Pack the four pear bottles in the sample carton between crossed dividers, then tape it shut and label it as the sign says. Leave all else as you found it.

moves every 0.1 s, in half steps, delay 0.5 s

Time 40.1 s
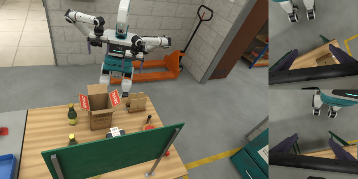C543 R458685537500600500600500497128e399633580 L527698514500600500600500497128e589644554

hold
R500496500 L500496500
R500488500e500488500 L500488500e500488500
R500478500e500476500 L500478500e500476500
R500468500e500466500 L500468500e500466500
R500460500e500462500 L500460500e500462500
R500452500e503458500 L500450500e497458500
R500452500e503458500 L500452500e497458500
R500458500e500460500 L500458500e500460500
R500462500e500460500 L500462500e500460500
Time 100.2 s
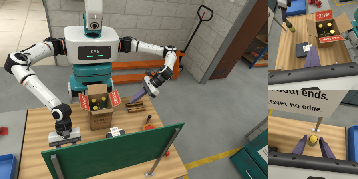C543 R457707328516587452405500468030e389624403 L524678413439576480469500595000e585635498

R507428513498504499500
R512414527500508500500
R519406537500508500500e505444519
R522404547500506500500e505440524
R523406555498506499500
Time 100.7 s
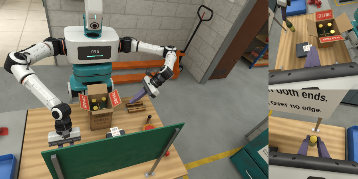C543 R457702328516587453405500468029e388623403 L524679412439576480469500595000e585635498

R527408561498506499500
R529412565
R529416567500502500500
R529420570
R530424576
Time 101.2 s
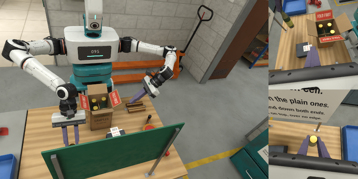C543 R462678339513587452403500474029e389608409 L524678412439576480469500595000e585635498

R532428580
R531434584e516454535
R533442588e516456538
R532450593498498499500e518462536
R533462598498496499500e516468535
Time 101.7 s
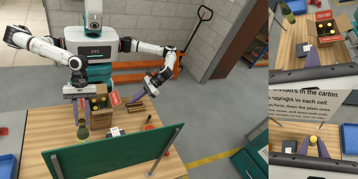C543 R470655359512587452403500477029e391596416 L524678412439576480469500595000e585635498

R532474603500496500500e519470535
R531490604500494500500e523472533
R532500603500494500500
R529508597502494501500
R524512587502494501500
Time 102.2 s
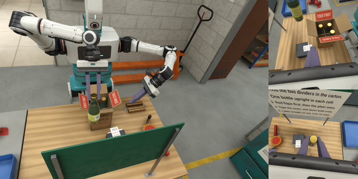C543 R479641384513586451403500475029e396585426 L524679413439576480469500595000e585635498

R519510565500494500500
R512506544
R506502522
hold
hold
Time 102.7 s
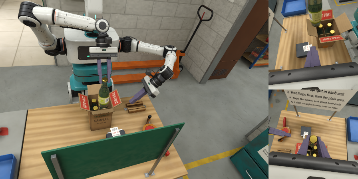C543 R487641411515587452405500470029e402579434 L524678413439576480469500595000e585635498

R500498500
R500502500
R502522501
R502544501
R502560501
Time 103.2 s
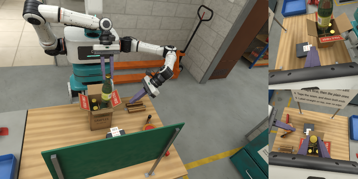C543 R489643417516587453405500469029e404578436 L524678413439576480469500595000e585635498

R502566501
R503568500e520508493
R503564500
R503558500
R503552500
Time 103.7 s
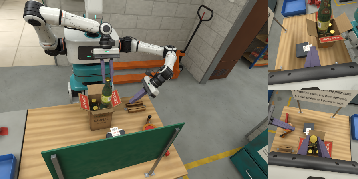C543 R489652417516586452405500469029e406579434 L524678413439576480469500595000e585635498

R502544501
R499538502
R497546500
R497558500
R497570500
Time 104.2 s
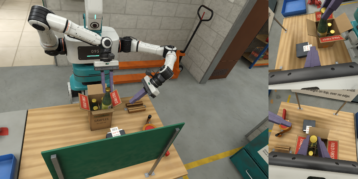C543 R490669417516586452405500468029e412582432 L524678413439576480469500595000e585635498

R496576502e539520495
R496574502e541522496
R496566502e538524494
R496550502e529522495
R497536500e520516497
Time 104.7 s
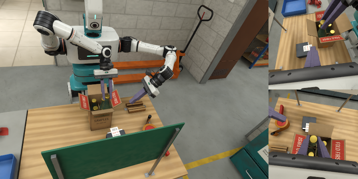C543 R490685416516586452405500469029e419586429 L524678413439576480469500595000e585635498

R499526502
R499522502500500500510
R499512502500500500506
R497498500
R497480500
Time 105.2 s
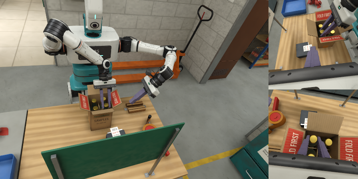C543 R489702416516587452405500469029e428592428 L524679413439576480469500595000e585635498

R498458499
R500436500
R500424500
R498424499506498499500
R496434495514496495493
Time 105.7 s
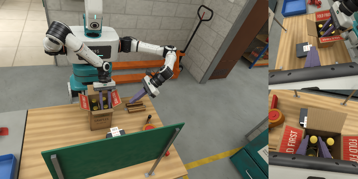C543 R489703417516586452405500468035e428593428 L524678413439576480469500595000e585635498

R484452485524494491500
R471470475533490487491
R455480460541490483500
R440486449543490480492e352576453
R431492439541492479500
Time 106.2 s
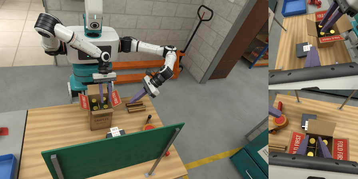C543 R488684416518588457406503467028e414587427 L524678413439576480469500595000e585635498

R426496436537494478496
R424500432533496477500
R425502430528496476495
R431502435522496474500
R440502444515498477500
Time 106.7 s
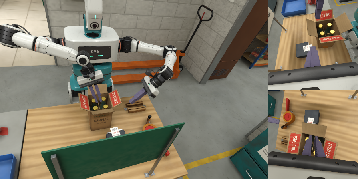C543 R475678405536593493412532466011e377604414 L524678413439576480469500595000e585635498

R454500458511498483500
R472500471507500488500
R487500485
hold
R500500500500500500500
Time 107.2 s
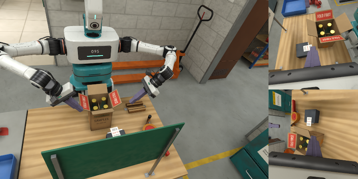C543 R455679387557581517424559474000e354625416 L524678413439576480469500595000e585635498

hold
hold
B499500500
B490500500
B475500500
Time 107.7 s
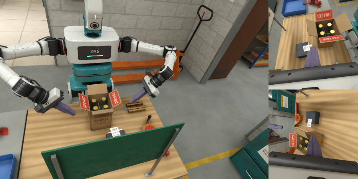C543 R451679383561576520427564476000e351629417 L524678413439576480469500595000e585635498

L498498506498500499500 B461500500
L497496508 B453500500
B454500500
B464500500
B480500500
hold
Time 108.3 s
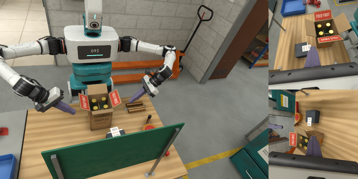C543 R449679389561576521427564476000e348629426 L522679419439576480469499595000e582635507

hold
hold
hold
hold
hold
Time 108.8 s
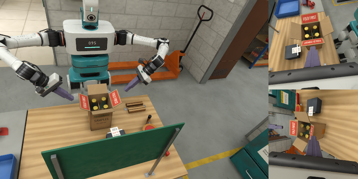C543 R442678408561576520427564476000e342629441 L515678438439577479469501595000e576635523

hold
R504524501 L497524498
R510548503 L491548496
R519558505 L483558492
R530552507 L476552489
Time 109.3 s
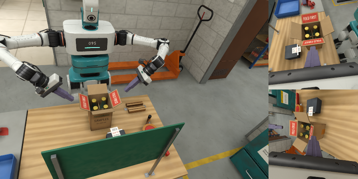C543 R443679407561576520427564476000e343629440 L516678436439577479469500595000e576635522

R543530513 L458532486
R557506518 L445506483
R560488521 L440488479
R560480521 L439480478e482480458
R563484520e541478483 L437486480
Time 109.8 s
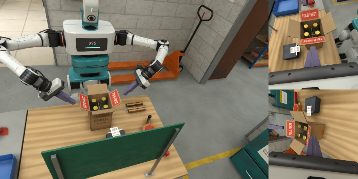C543 R446689407561577520427564476000e345632438 L513688435439577480469500595000e576639520

R564498521 L437496480
R560512521 L442514481
R552524517 L448528483
R536532512 L463532489
R522528507 L479526494
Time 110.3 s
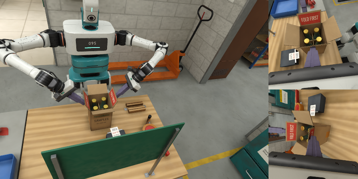C543 R461688412561577520427564476000e355629433 L498688430439577480469500595000e572636510

R509496502 L501500506
R502462494500498500510 L517466518502500501500
R502444491497500510508 L527442531
R506446495494500521519 L527432541500504503500
R514466495489500534500 L507446560500510507500
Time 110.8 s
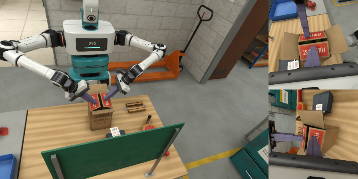C543 R474693417561577520427564476000e364629429 L485693426439577480469501595000e567637502

R518486496485500546525 L480468578499516512500e520500546
R520492497483500552500 L465484589497522513500e520508546
R518492499482500554528 L458494591496524515500e517516541
R516494499484500548500 L456504587498522516500
R514500498485500539500 L460516578499520514500
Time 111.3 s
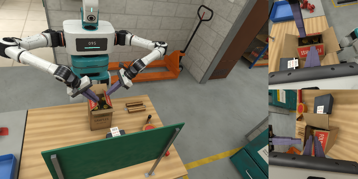C543 R475683416552584517421555474010e373618430 L489681433438576481470500595000e572634511

R508524499490500523500 L474536551498514509500
R503550500496500509500 L490554520
R501560498499500504500e514518495 L501544488502502501500
R500570500e510522493 L510522464
R501582498e506528489 L518502446
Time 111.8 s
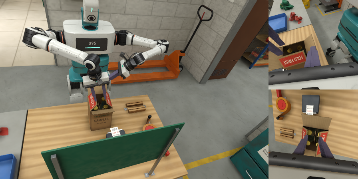C543 R481681415508600503405509469044e406606436 L479679457426566492489500599000e576639522

R503590500502498501505 L524488435
R504506491502500501500 L502512501500498500500
L495528519
R505510494501500498492
R498506499
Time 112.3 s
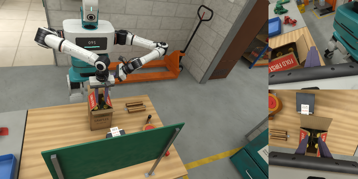C543 R481686415501600499405500469036e410608436 L477687459423564496495500600000e576643519

hold
hold
hold
R501494498501500496503
R502486501501498496500
